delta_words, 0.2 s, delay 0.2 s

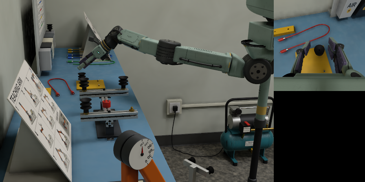R -271 505 1924, -76 64 8, 10 0 100, 56. Base. Camera 1452, 0 32 95, 100 -1 0

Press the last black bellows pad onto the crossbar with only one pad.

R down 10 B500500500
